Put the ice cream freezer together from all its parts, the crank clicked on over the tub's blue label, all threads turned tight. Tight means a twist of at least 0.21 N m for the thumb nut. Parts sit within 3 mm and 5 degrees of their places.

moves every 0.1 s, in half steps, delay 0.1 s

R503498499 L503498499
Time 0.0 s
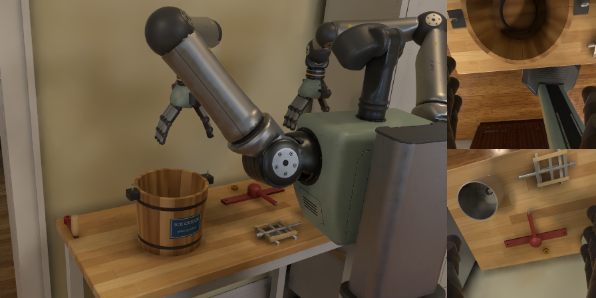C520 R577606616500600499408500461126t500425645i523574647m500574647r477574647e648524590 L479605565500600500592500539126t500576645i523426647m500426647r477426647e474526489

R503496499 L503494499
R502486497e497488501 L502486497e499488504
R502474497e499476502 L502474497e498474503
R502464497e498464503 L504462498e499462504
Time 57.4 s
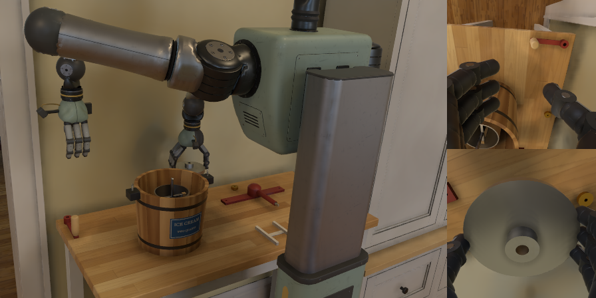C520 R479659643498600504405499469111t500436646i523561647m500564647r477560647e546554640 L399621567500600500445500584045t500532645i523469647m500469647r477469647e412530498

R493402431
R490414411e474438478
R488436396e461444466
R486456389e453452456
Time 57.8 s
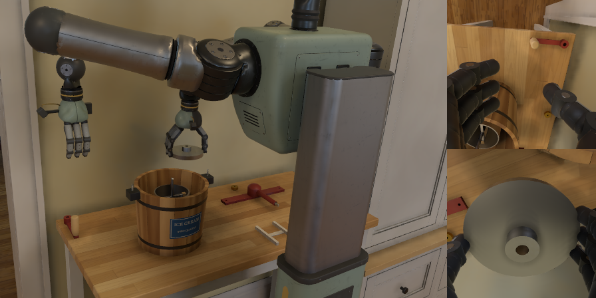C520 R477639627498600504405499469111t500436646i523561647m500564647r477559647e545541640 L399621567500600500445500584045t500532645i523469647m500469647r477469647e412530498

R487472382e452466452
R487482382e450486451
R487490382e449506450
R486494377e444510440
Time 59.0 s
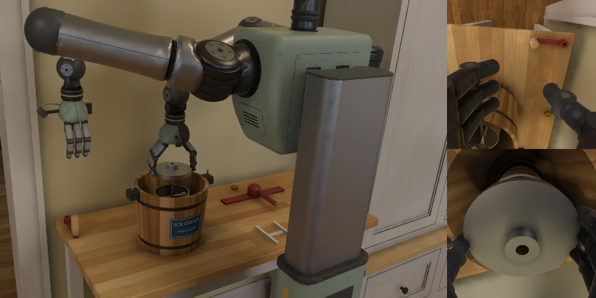C520 R470638581498600504405500469111t500436646i523561647m500564647r477560647e525537618 L399621567500600500445500584045t500532645i523469647m500469647r477469647e412530498

R504516501
R504524501501500501500
R504528501
R504530501
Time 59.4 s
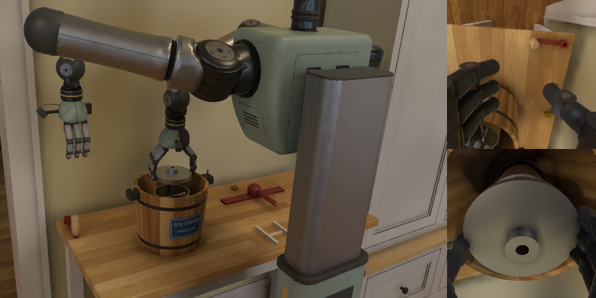C520 R470642581498600505405499469111t500436646i523561647m500564647r477560647e525539618 L398621567500600500445500584045t500532645i523469647m500469647r477469647e412530498

R503530500501500501500
R503536494506500503500
R505538491510500504500
R505532491509500503500
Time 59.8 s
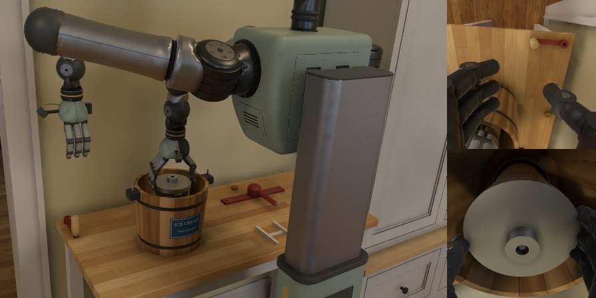C520 R470650581497600508405499469111t500436646i523561647m500564647r477560647e523544617 L399621567500600500445500584045t500532645i523469647m500469647r477469647e412530498

R504520496
R503508503
R502502507
hold
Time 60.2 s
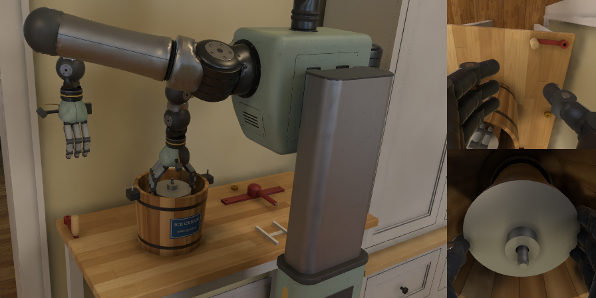C520 R470654581496599510405500469111t500436646i523561647m500564647r477560647e522547615 L398621567500600500445500584045t500532645i523469647m500469647r477469647e412530498

R502498504497500500500
R501500501493500499500
R503502500493500499500
R503504497496500499500
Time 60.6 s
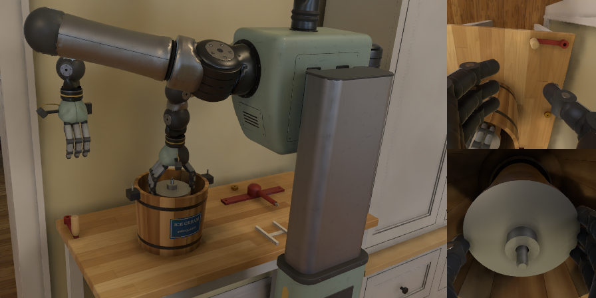C520 R470655582497600507405499469111t500436646i523561647m500564647r477559647e523548616 L399621567500600500445500584045t500532645i523469647m500469647r477469647e412530498

hold
R503500497499500499500
R503502497
R503504500
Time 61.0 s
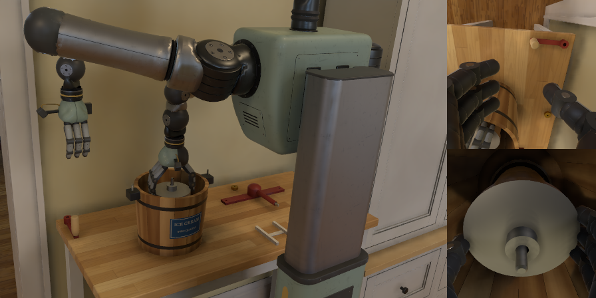C520 R470656581498600505405500469111t500436646i523561647m500564647r477559647e523549616 L399621567500600500445500584045t500532645i523469647m500469647r477469647e412530498

R503502500
R503500500r500492501
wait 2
Rt500509501i500495501m500496501r500496500
Rt500499500i500499500m500499500r500499500e498496496
R504496498i500501500m500501500r500501500
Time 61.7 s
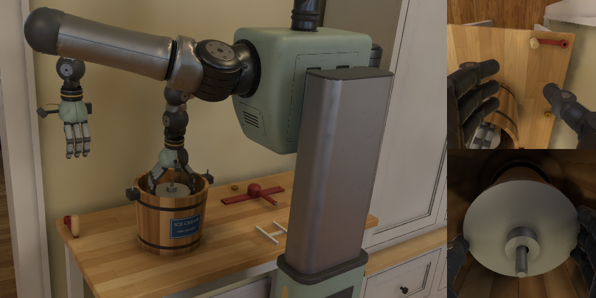C520 R470656581498600505405500469111t500436645i523561647m500564647r477560647e523549616 L399621567500600500445500584045t500532645i523469647m500469647r477469647e412530498

hold
Rt500500501i500501500m500501500r500501500
R503492500i500502500m500502500r500501500
R503468500t500495500i500505500m500505500r500505500
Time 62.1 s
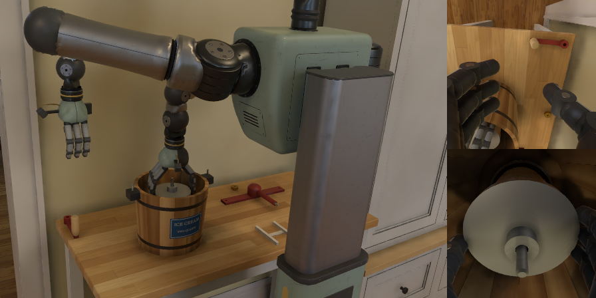C520 R470656581498600505405500469115t500433645i523562647m500566647r477561647e523548616 L399621567500600500445500584045t500532645i523469647m500469647r477469647e412530498

R503438500t500493499i500508500m500507500r500509500
R503414500t500495499m500504500
R504408498e507444504
R504440498i500501500m500498500e506460503
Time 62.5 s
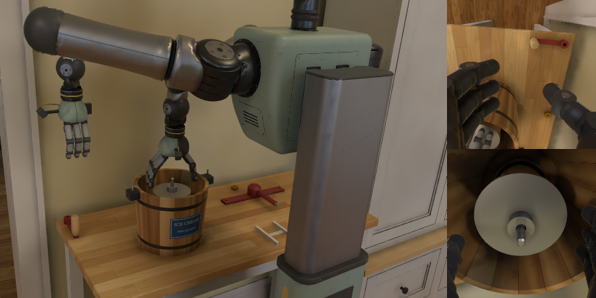C520 R470644581498600505405499469126t500428645i523570647m500573647r477569647e524542618 L398621567500600500445500584045t500532645i523469647m500469647r477469647e412530498

Rr500501500e500486497
R503498500
hold
hold
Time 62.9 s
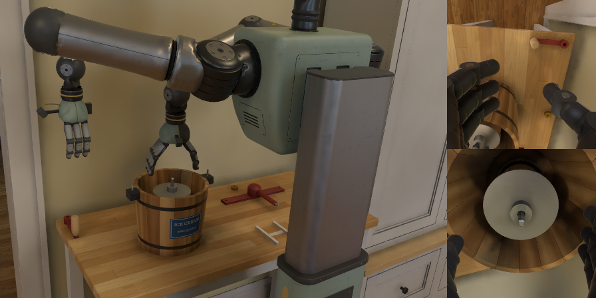C520 R470637581498600505405500469125t500427645i523571647m500571647r477571647e525536618 L399621567500600500445500584045t500532645i523469647m500469647r477469647e412530498

hold
R512474508500498500500t500504500i500497500m500497500r500497500
R523454522500496500500t500508500i500493500m500494500r500494500e523456522
R550464552499494501500t500510500i500490500m500491500r500491500e547448546
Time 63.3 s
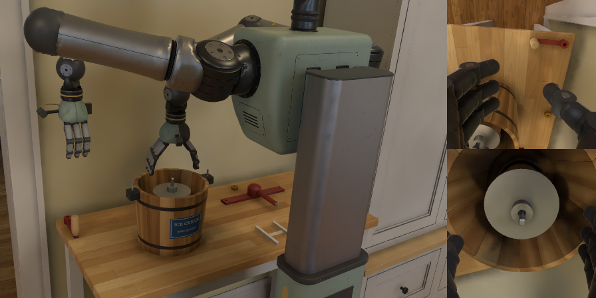C520 R470635582498600505405500468124t500428645i523570647m500570647r477570647e526535619 L398621567500600500445500584045t500532645i523469647m500469647r477469647e412530498

R578488578497494500500t500510500i500490500m500490500r500490500e569466570
R591510593499494499500t500508500i500490500m500489500r500489500e579490579
R591522593499492499500t500507500i500489500m500489500r500489500e582502573
R590532591499492499500t500506500i500489500m500489500r500489500e585510568
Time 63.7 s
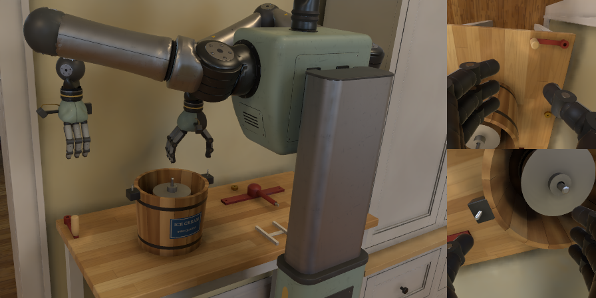C520 R484632596497600504407499464100t500440645i523558647m500558647r477558647e539527632 L399621567500600500445500584045t500532645i523469647m500469647r477469647e412530498

R585534587499492499500t500506500i500496500m500496500r500491500e586520560
R587534586499492499500t500507500i500496500m500496500r500496500e594524557
R587534586499494499500t500508500i500496500m500496500r500497500
R585534587499494499500t500501500i500497500m500498500
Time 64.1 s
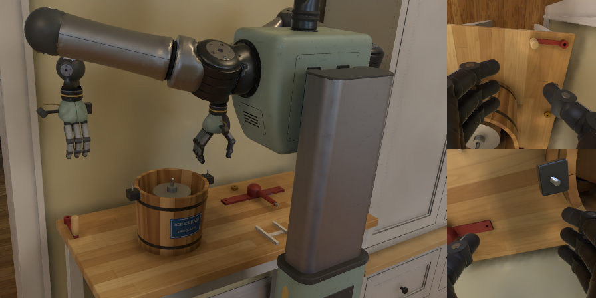C520 R503639616498600503409499458085t500446645i523549647m500549647r477547647e560531647 L398621567500600500445500584045t500532645i523469647m500469647r477469647e412530498

R588536590501494499500t500509501i500492500m500493500r500492500
R585536587500492500500t500500499i500499500m500499500r500499500e590512524
R587538589499492499500t500503500e590514518
R585542590499494499500e595536515
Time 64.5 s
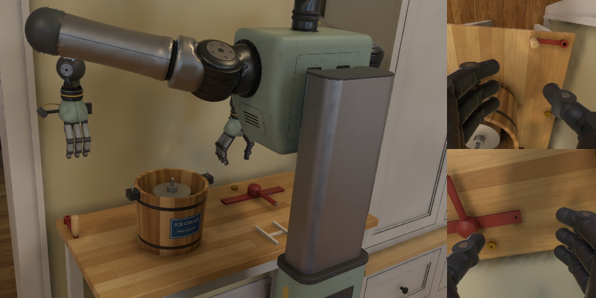C520 R522647635499600502411499454074t500452646i523543647m500544647r477543647e581534654 L399621567500600500445500584045t500532645i523469647m500469647r477469647e412530498

R585548587500494500500t500501500e592554509
R581556580500492500500e577556503
R571562571500492500500e558556499
R550568549501494499500
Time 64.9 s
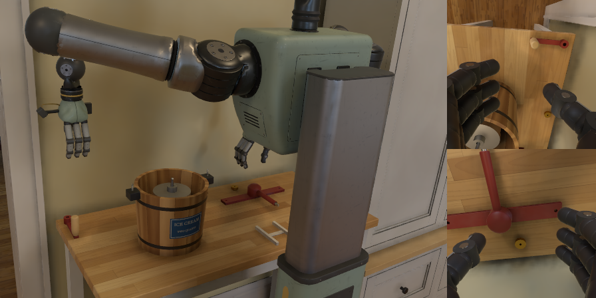C520 R540658654499600500414499449075t500452645i523545647m500545647r477545647e601544656 L399621567500600500445500584045t500532645i523469647m500469647r477469647e412530498

R526560524501496499500
R507536507
hold
R500498497
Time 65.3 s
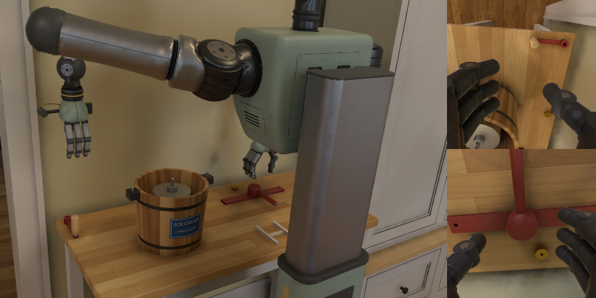C520 R547671661500600500416500446075t500452645i523545647m500545647r477545647e605552656 L399621567500600500445500584045t500532645i523469647m500469647r477469647e412530498

hold
R503500500
R500512506
R496528510
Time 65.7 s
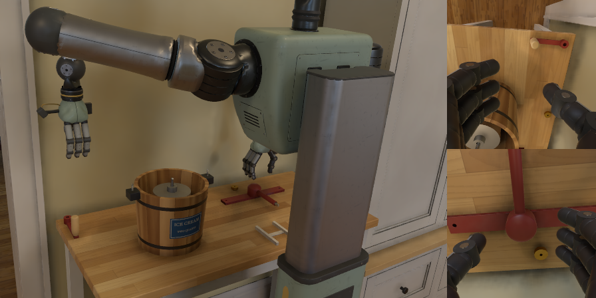C520 R547671661500600500416500446075t500452645i523545647m500545647r477545647e605552656 L399621567500600500445500584045t500532645i523469647m500469647r477469647e412530498

R494542516
R491550519
R495552514
R497550509e484546494
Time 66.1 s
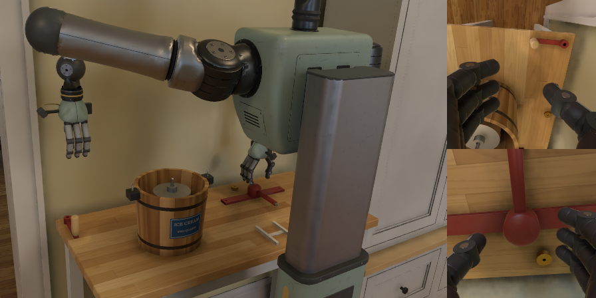C520 R545679664500600500416500446075t500452645i523545647m500545647r477545647e600557656 L399621567500600500445500584045t500532645i523469647m500469647r477469647e412530498

R502546504e491546492
R503540500e487534493
R501526499
R501516499
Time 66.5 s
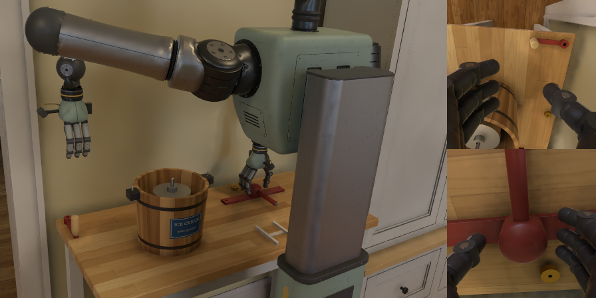C520 R545690666500600500416500446075t500452645i523545647m500545647r477545647e597566654 L399621567500600500445500584045t500532645i523469647m500469647r477469647e412530498

R501508499
hold
hold
hold
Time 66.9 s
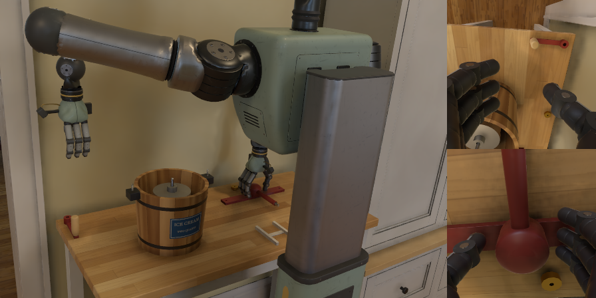C520 R545692666500600500416500446075t500452645i523545647m500545647r477545647e596567654 L399621567500600500445500584045t500532645i523469647m500469647r477469647e412530498

hold
hold
R500498500
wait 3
R501480499
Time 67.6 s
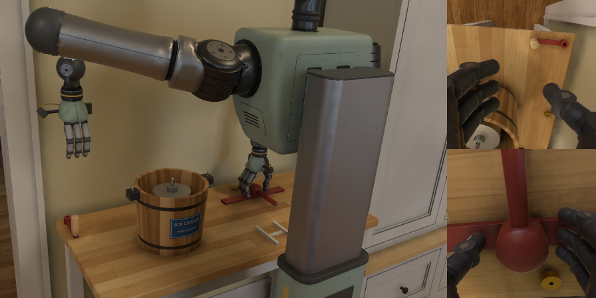C520 R544692666500600500416500446075t500452645i523545647m500545647r477545647e596567654 L399621567500600500445500584045t500532645i523469647m500469647r477469647e412530498

R501460499
R503452500
R503456500
R503474497
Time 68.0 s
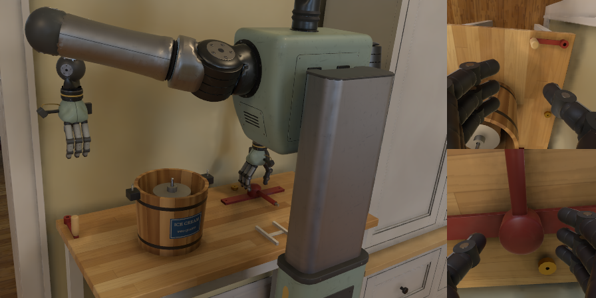C520 R544684666500600501416500446075t500452645i523545647m500545647r477545647e599563655 L399621567500600500445500584045t500532645i523469647m500469647r477469647e412530498

hold
hold
hold
R503498500
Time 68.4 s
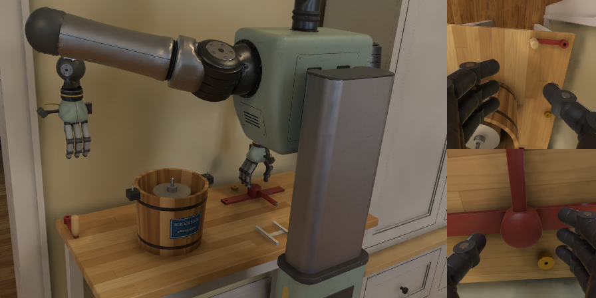C520 R544682666500600500416500446075t500452645i523545647m500545647r477545647e600562655 L399621567500600500445500584045t500532645i523469647m500469647r477469647e412530498

hold
R504488496
R507470487
R511456483
R515452481e523468502
